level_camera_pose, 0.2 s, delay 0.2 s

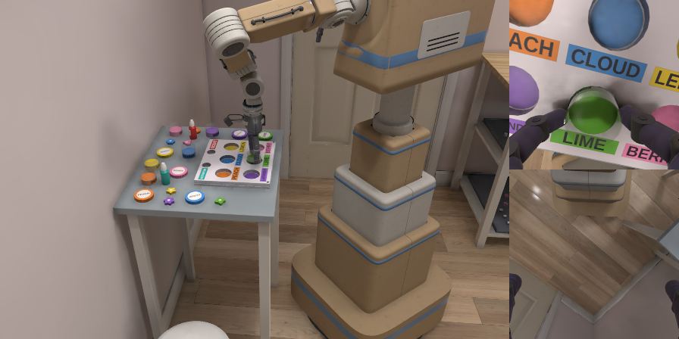R 267 463 1553, 0 100 0, -85 0 -53, 126, tips 0 -74 146, 0 74 147. L -16 739 1224, 0 100 0, -18 0 98, 44, tips 0 30 146, 0 -31 147. Base. Camera 1559, -1 54 84, 100 2 0
R567616638500600500415500447126t500500500i500500500 L496685556500600500482500598044t500500500i500500500 B500500500

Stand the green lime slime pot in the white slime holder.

L496683556500600500482500598059t500508500i500493500
